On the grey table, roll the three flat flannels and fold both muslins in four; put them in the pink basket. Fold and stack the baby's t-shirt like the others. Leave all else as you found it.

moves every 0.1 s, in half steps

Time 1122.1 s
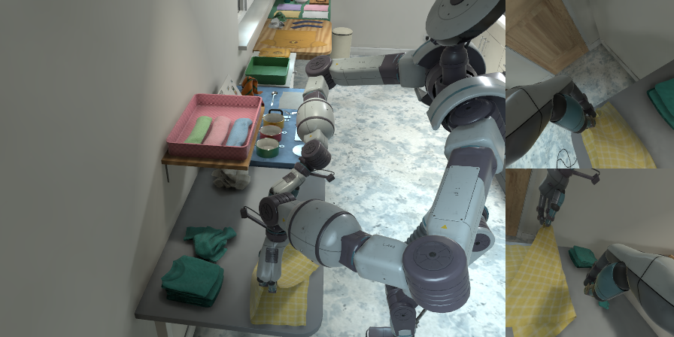C534 R520746547477596487416474452000t521552653i530567654m506564654e570667677 L510746474505593536513463592000t521450654i530433655m506438654e589661400

R458490505497524508500e497524484 L456490505506500500500
R462498507497526508500e499530484 L458494503506500500500
R460494505497526510500e497528480 L458494503506498500500
R462498505497522508500e495524480 L460498505506500500500
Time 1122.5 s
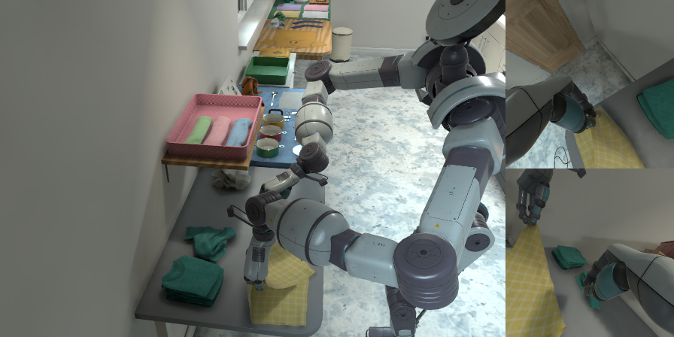C534 R511745548470595489411468468000t521552653i530567654m505563654e570672674 L501745475506591541513459590000t521450654i530433655m506438654e585662403

R462506505499516508500e495522484 L460504505
R460508505499512508500e497516486 L460506505
R462510505499510508500t500502499i500498500 L460510507
R462512505498510506500 L462512507
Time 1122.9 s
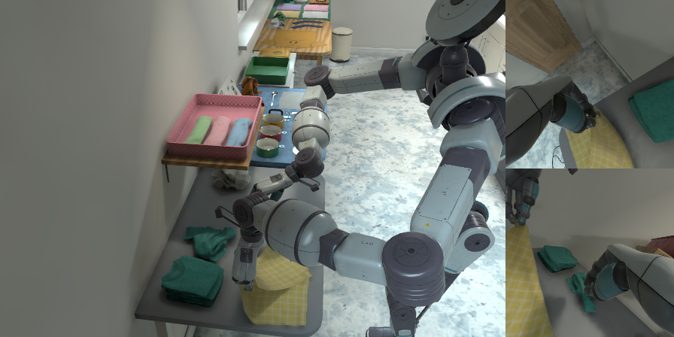C534 R503746549464593491410463477000t521552653i530568655m505563654e569675671 L493746476506591542513458590000t521450654i530433655m506438654e581664407

R464514504500510506500 L462512507
R462512505498510506500i500497499 L462512505
R462512505498510506500e495512484 L460512505
R462514507498510506500t501503499e493512484 L462512505
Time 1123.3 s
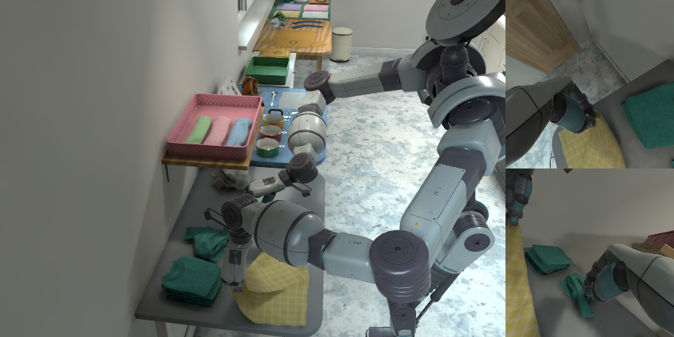C534 R496749551460592493410460484000t521552653i530567655m506563654e568679668 L485748478507591542513457590000t521450654i530433655m506438654e576667411

R462510505501510508500e493512482 L460510507
R472510504500508506500e497514486 L470510504
R486502501
hold
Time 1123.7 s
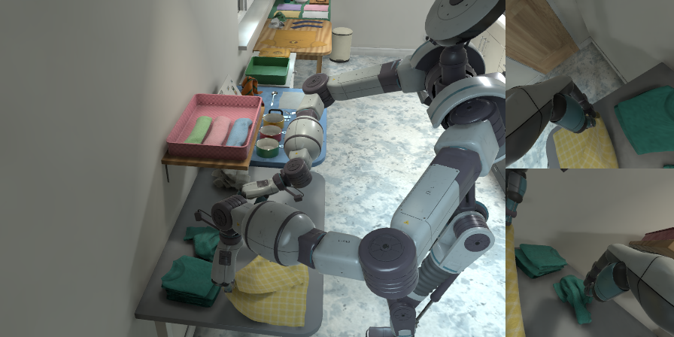C534 R489750551457590495411456489000t521552653i530567655m506563654e567681665 L479750479507591542513457590000t521450654i530433655m506438654e572669415

R502500500 L502500500
hold
hold
hold
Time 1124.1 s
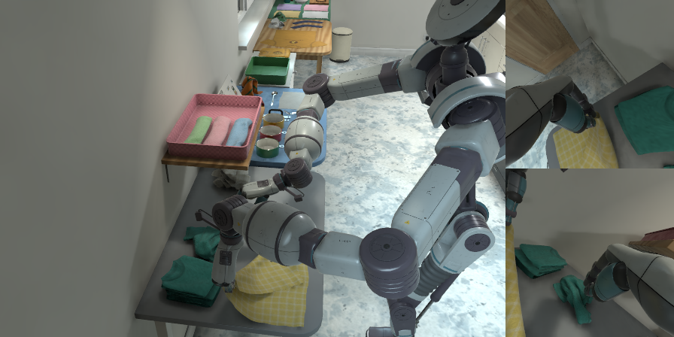C534 R490750551456590495411456489000t521552653i530567655m506563654e567681665 L479750479506591542513458590000t521450654i530433655m506438654e572669415

hold
R515500511496494500500t500502500i500499500m500501500 L508482501500502500500
R530500524490488499500t500493500i500507500m500509500 L516462503502506500500e509478485
R538500533488486499500t500483501i500511500m500518501 L520450505502508500500
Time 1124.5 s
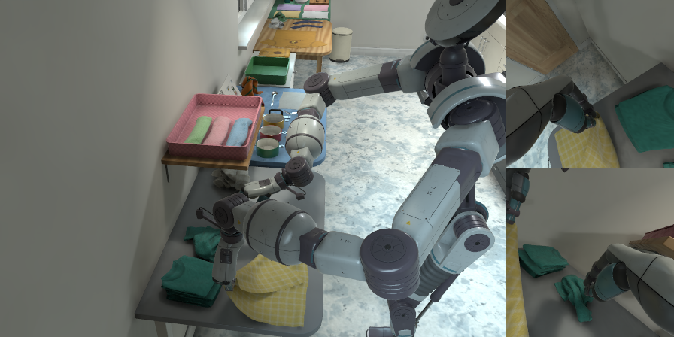C534 R492750553457590491411456487000t521551653i530568655m505566654e570681670 L480747479507590542514457589000t521450654i530433655m506438654e573667413

R538498531488486499500t500480500i500517500m501513499 L522452506502508500500
R538502529488486499500i500513500m500513500e540494555 L522456506502508498500
R534500530488486499500e540490555 L518454503502508498500
R534498530490486499500 L518454505502508498500
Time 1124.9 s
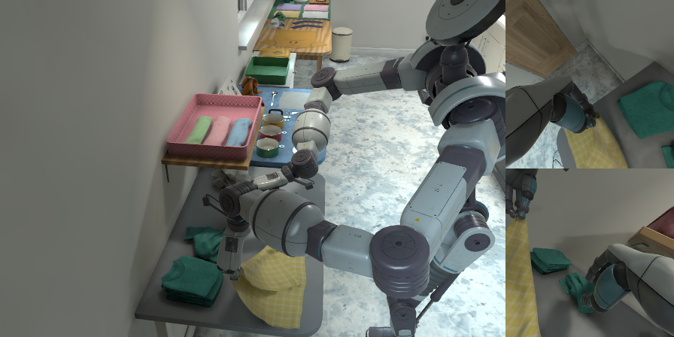C534 R500750559459589479412455482033t521531653i530585655m506584654e578679681 L485737480509590543519456588000t521450654i530433655m506438654e575663410

R534500530488486499500 L520456503502508500500
R534498530488486499500t500499500 L521454507502510500500
R534500530488486499500 L521452507502510500500
R534500528488486499500e547494543 L519454507502508498500
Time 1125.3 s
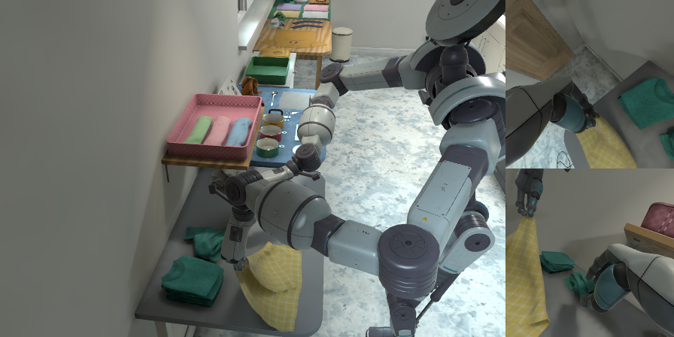C534 R507749564462587469414454477035t521531653i530586655m505586654e588679691 L489728481512590543525456586000t521450654i530433655m506438654e578660407

R532502526488488499500e545496539 L519456509502508498500
R528498522488498501500 L517456513502508498500
R525500520486510501500 L517456515500508498500
R525500516486516501500 L515456519500508498500
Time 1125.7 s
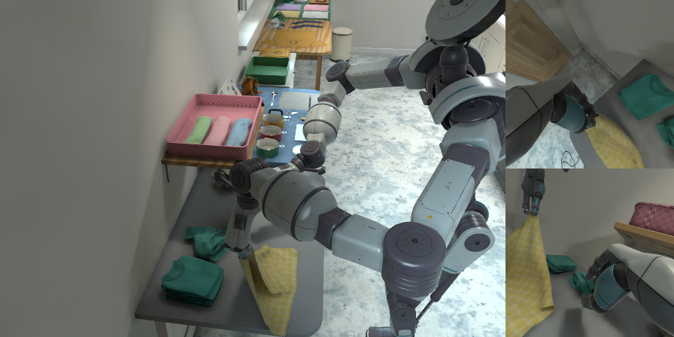C534 R513749568462584461415452479035t521530653i530586655m505586654e597681698 L493719483515589543529455584000t521450654i530433655m506438654e579657406

R523498516486518501500 L515456521502508500500e496482500
R523498512486518501500 L513458521502508500500
R523500512486518503500 L513456521502508500500
R521500513486518503500 L516460523500508498500
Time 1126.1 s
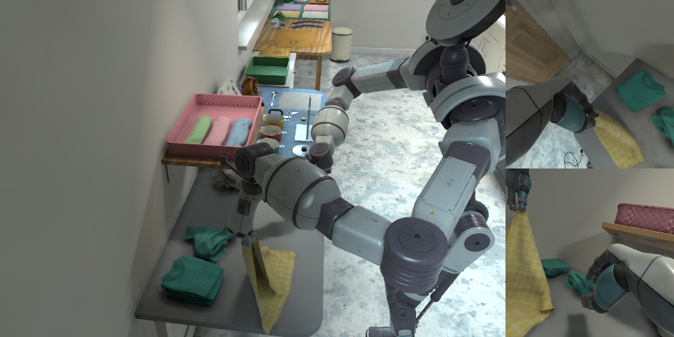C534 R518749571457580458413450495035t521530653i530586655m505586654e605687699 L496710488517589543534454582000t521450654i530433655m506438654e578654406

R521500513486516503500 L514458523500506498500
R521498513486516501500e526522502 L514456525502508498500
R523500512486518501500e524522502 L514458523502508498500
R523498512486518501500 L516458523500508500500
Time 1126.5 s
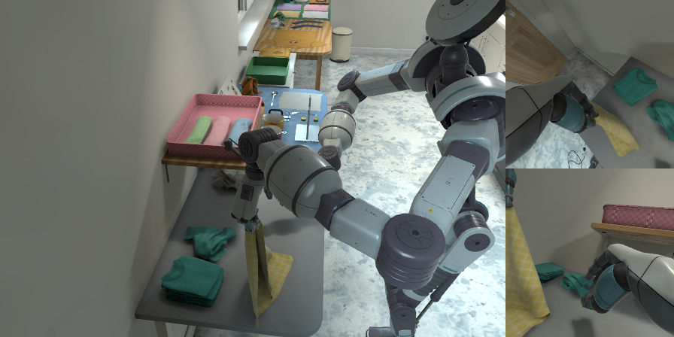C534 R522748574451575455414450510035t521530653i530586655m505586654e611692700 L499701492520589542538454580000t521450654i530433655m506438654e577652407

R521500513486518501500 L516456523500508500500
R521500513486518503500 L516458525502508500500
R523500510486518503500 L514458525502508498500
R521500509486518501500 L512460527500506498500e483484511
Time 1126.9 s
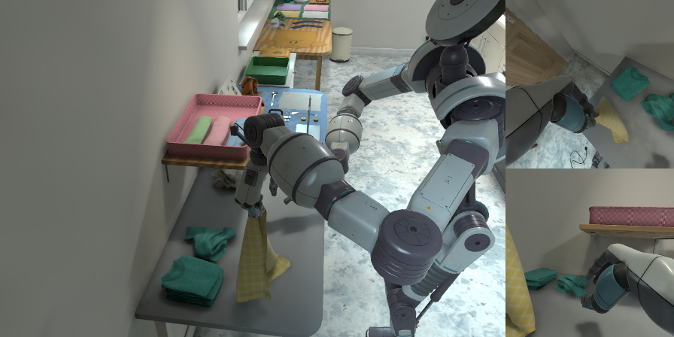C534 R526747577445570455417451526035t521530653i530586655m505586654e617698700 L503693497522589541542453578000t521450654i530433655m506438654e574651408

R519500509486516501500 L512462529500508498500
R517500509482510499500 L512466531500508500500
R517502509478504498500 L511468537502510500500
R513502509474502496500e523498512 L511468541500510500500e475482518
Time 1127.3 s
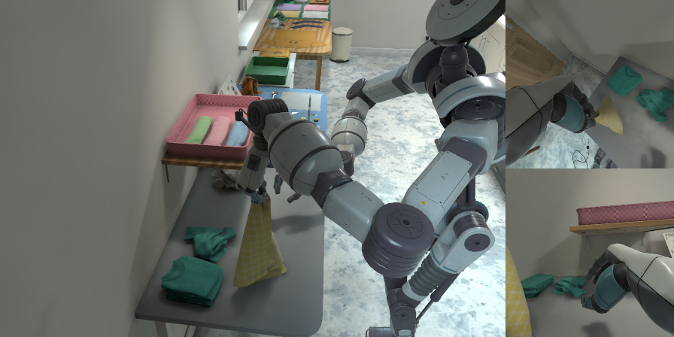C534 R530747578442564450419456538035t521530653i530586655m505586654e622701700 L505685503524588540546453575000t521450654i530433655m506438654e571648411

R513504507474500496500e521496513 L509470543500512498500e473468518
R512502505474500496500e523498510 L509472543500512498500e475460518
R512502505474500496500e527500510 L507474544500512500500e475462520
R512502505472500494500e527500508 L509474543500510500500e475470522
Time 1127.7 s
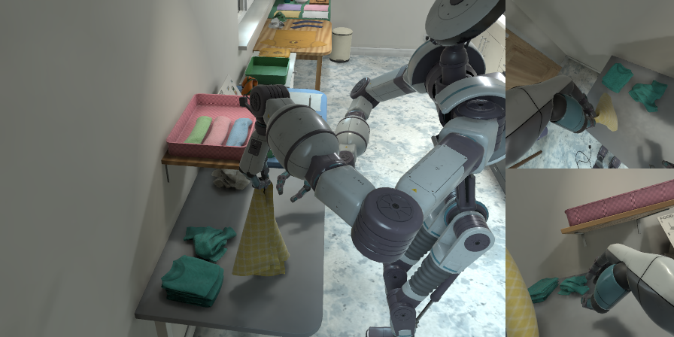C534 R532747579443556439418466546035t521530653i530586655m505586654e627701702 L507680512527589538552454572000t521450654i530433655m506438654e565641415

R512504505472500494500e525502508 L509474545502510500500e475470522
R512504505474500496500e524504506 L509472545502510500500e477466522
R512504505474500496500 L509472545500510500500e476468524
R512502505474500496500e536512502 L509472545500512500500e476466526
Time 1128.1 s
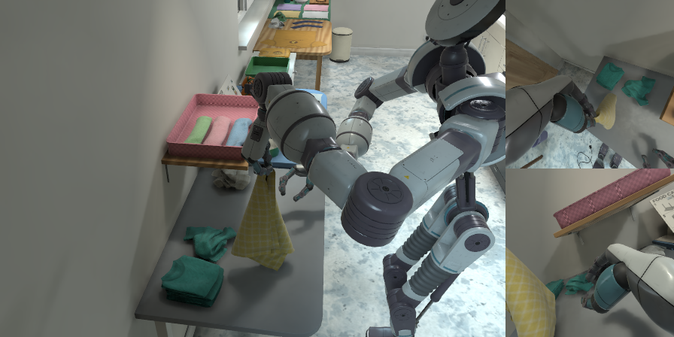C534 R535747579445545430417479551035t521530653i530586655m505586654e632701704 L509674521530588536557453568000t521449654i530433655m506438654e560635420

R512506505476500496500e544520499 L509476541500510498500e480464523
R508502503484502497500e534516498 L506484526500506500500e489472515
L503492510
hold
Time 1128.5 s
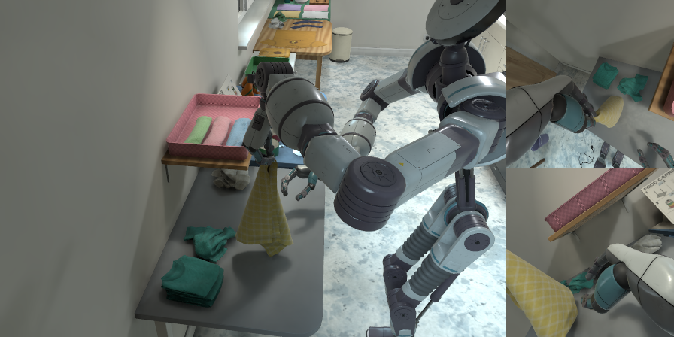C534 R537747580445537425417487554035t521530653i530586655m505586654e638704703 L511671527532589534560454565000t521449654i530433655m506438654e557629423

hold
hold
hold
hold
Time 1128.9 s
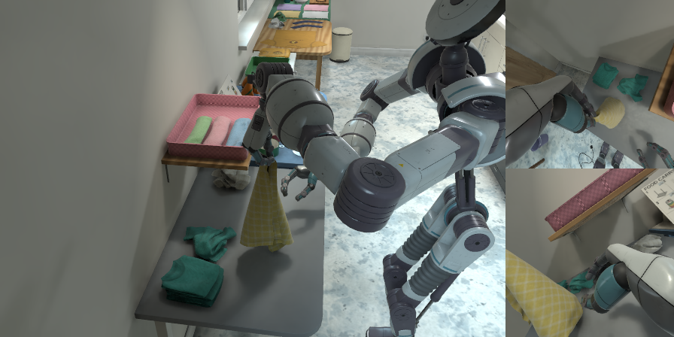C534 R536747580445538425417487554035t521530653i530586655m505586654e638704703 L511671527532588534560453565000t521449654i530433655m506438654e557630423

R500498500
hold
hold
hold
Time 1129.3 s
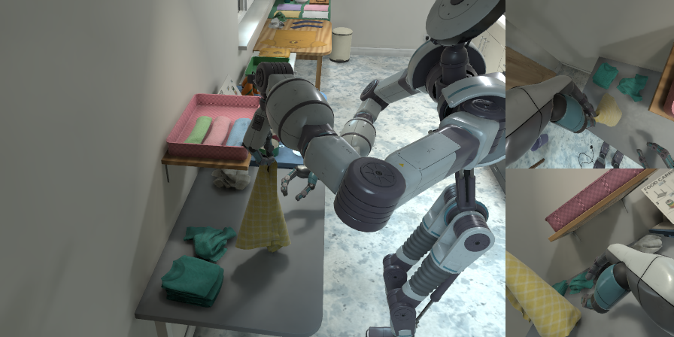C534 R536747580445538425417487554035t521530653i530586655m505586654e638704703 L511671527532588534560453565000t521449654i530433655m506438654e557630423

hold
hold
hold
hold
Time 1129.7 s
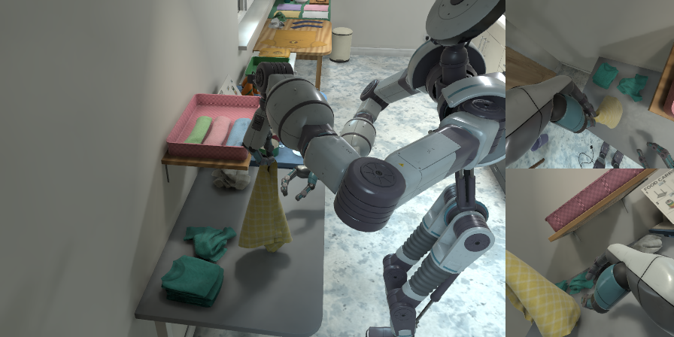C534 R536747580445538425417487554035t521530653i530586655m505586654e638704703 L511671527532588534560453565000t521449654i530433655m506438654e557630423

hold
hold
hold
hold
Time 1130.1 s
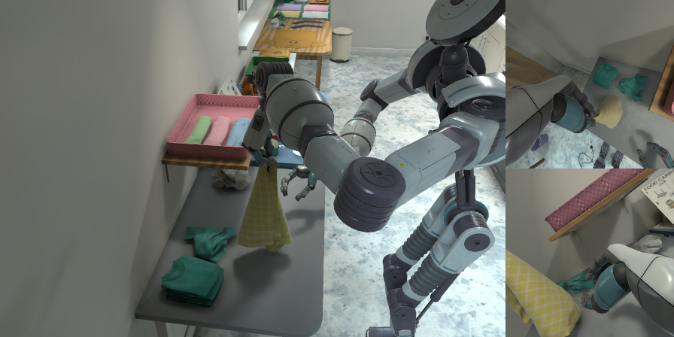C534 R536747580445538425417487554035t521530653i530586655m505586654e638704703 L511671527532588534560453565000t521449654i530433655m506438654e557630423

hold
hold
hold
hold
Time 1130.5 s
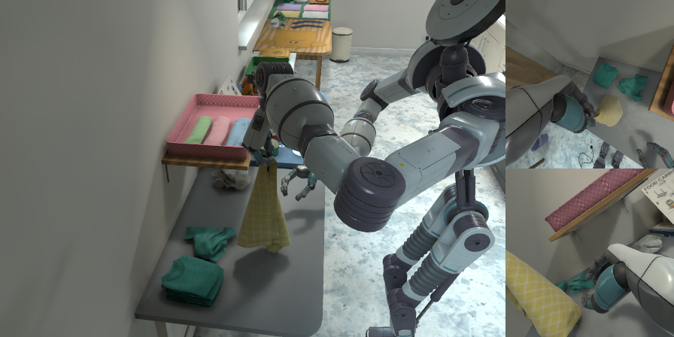C534 R536747580445538425417487554035t521530653i530586655m505586654e638704703 L511671527532588534560453565000t521449654i530433655m506438654e557630423

hold
hold
hold
hold
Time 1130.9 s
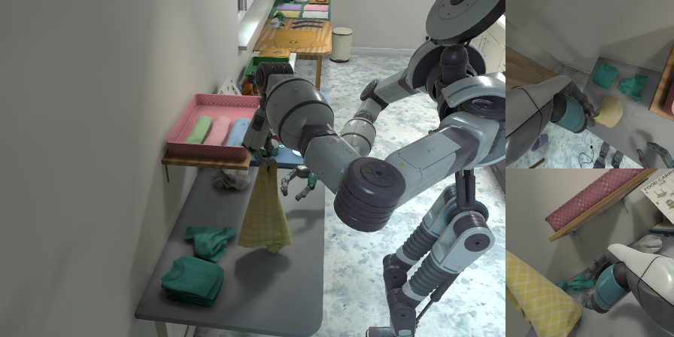C534 R536747580445538425417487554035t521530653i530586655m505586654e638704703 L511671527532588534560453565000t521449654i530433655m506438654e557630423

hold
hold
hold
hold
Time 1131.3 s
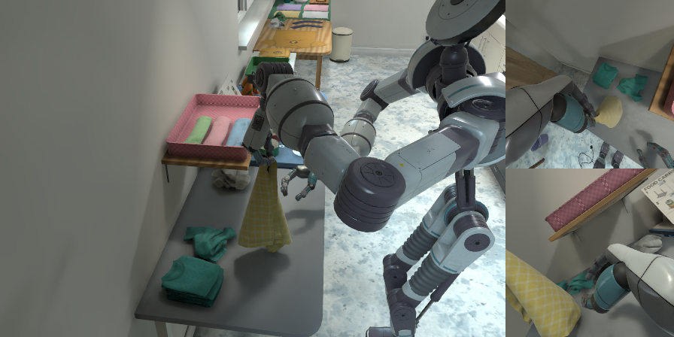C534 R536747580445538425417487554035t521530653i530586655m505586654e638704703 L511671527532588534560453565000t521449654i530433655m506438654e557630423

hold
hold
hold
hold
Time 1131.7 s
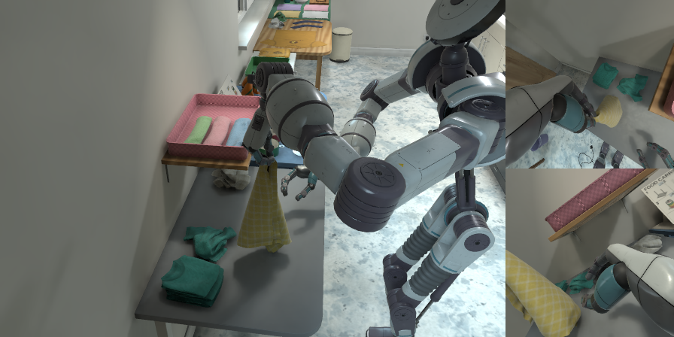C534 R536747580445538425417487554035t521530653i530586655m505586654e638704703 L511671527532588534560453565000t521449654i530433655m506438654e557630423

hold
hold
hold
hold
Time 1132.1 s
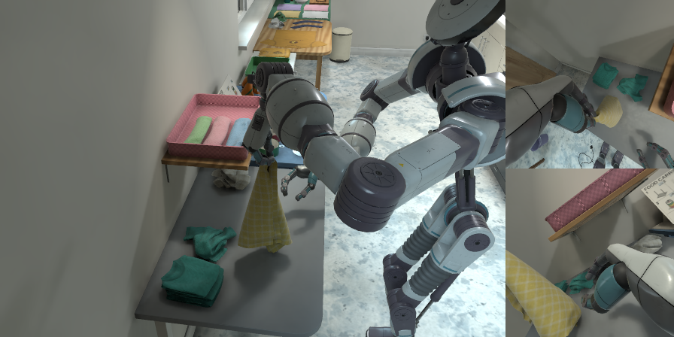C534 R536747580445538425417487554035t521530653i530586655m505586654e638704703 L511671527532588534560453565000t521449654i530433655m506438654e557630423

hold
hold
hold
hold
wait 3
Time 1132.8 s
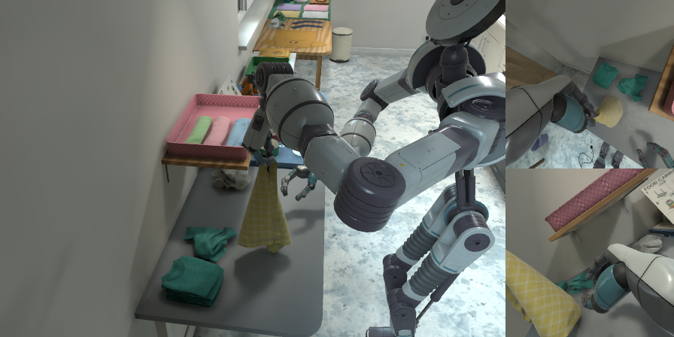C534 R536747580445538425417487554035t521530653i530586655m505586654e638704703 L511671527532588534560453565000t521449654i530433655m506438654e557630423

hold
hold
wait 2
L498496496502492500500
L495492492502482502500
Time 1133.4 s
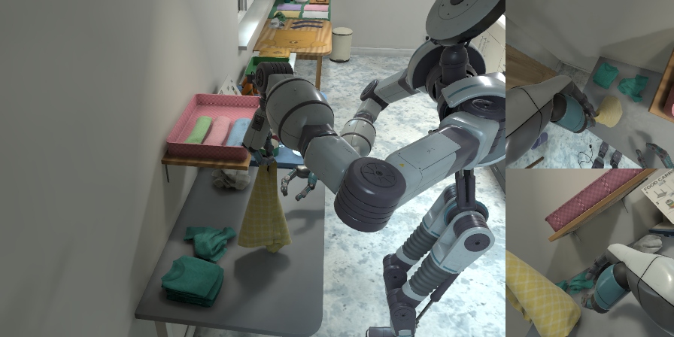C534 R536747580445538425417487554035t521530653i530586655m505586654e638704703 L510670527530588536558453567000t521449654i530433655m506438654e558630423

L495488488502478502500
R500500500 L497488490502478504500
L495490490502478502500
L495490490500478502500
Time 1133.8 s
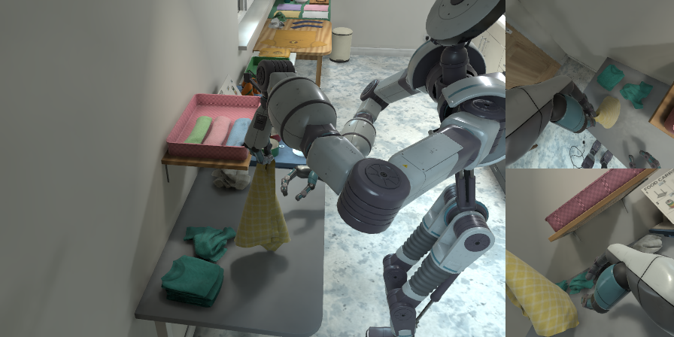C534 R536747580445538425417487554035t521530653i530586655m505586654e638704703 L509668525522588542547453574000t521449654i530433655m506438654e559629422

L495490490500476502500
L495490490502476504500
L495490490502478502500e506490494
L495490490502478502500e508478493
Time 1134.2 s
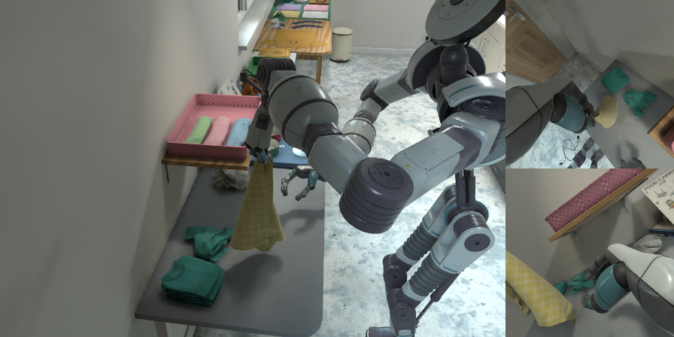C534 R536747580445538425417487554035t521530653i530586655m505586654e638704703 L508666523514588545535453581000t521449654i530433655m506438654e560628420

L497488492502478502500e510468493
L495488492502478504500e510472495
L495490492500478504500e506488496
L495490492500478502500e502496498
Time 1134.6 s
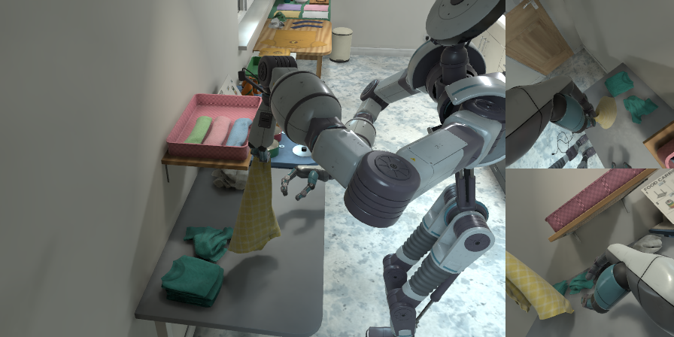C534 R536747580445538425417487554035t521530653i530586655m505586654e638704703 L507664521504588548523453585000t521449654i530433655m506438654e562623419

L495490490502478502500
L495490490502478502500
L497490490502476502500
L497488492502476504500
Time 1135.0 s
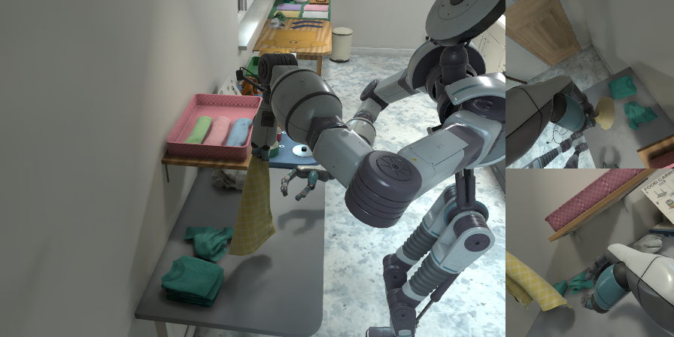C534 R536747580445538425417487554035t521530653i530586655m505586654e638704703 L505662519495587549510451587000t521450654i530433655m506438654e562623419

L495490492502478504500
L495490492500478502500e506482496
L495490492500478502500e508468497
L496488494502478502500e508472497
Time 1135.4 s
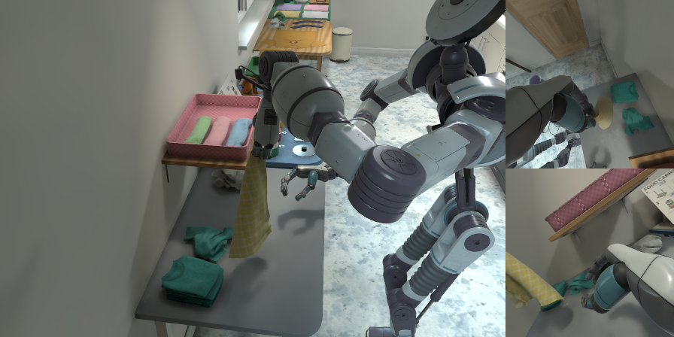C534 R536747580445538425417487554035t521530653i530586655m505586654e638704703 L504659518485586548497451587000t521450654i530433655m506438654e563620418

L498494496
hold
hold
hold
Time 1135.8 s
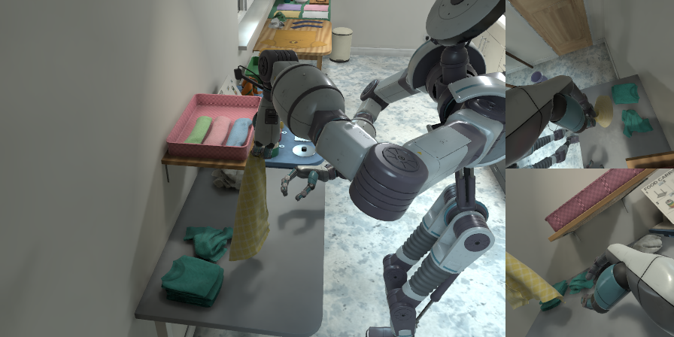C534 R536747580445538425417487554035t521530653i530586655m505586654e638704703 L504659517483586549494450586000t521450654i530433655m506438654e564618418

hold
hold
hold
hold
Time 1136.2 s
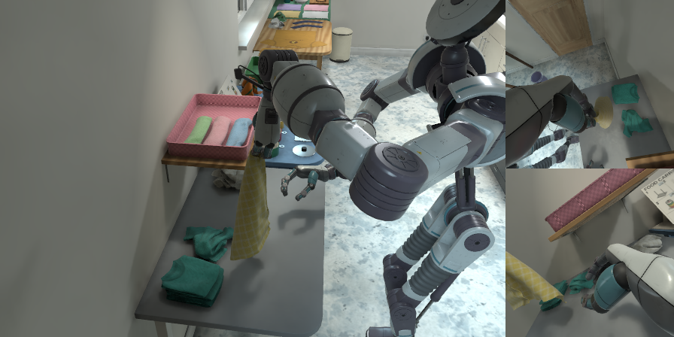C534 R536747580445538425417487554035t521530653i530586655m505586654e638704703 L504659518483586549494450586000t521450654i530433655m506438654e564618418

hold
hold
L500500500500498502500
hold
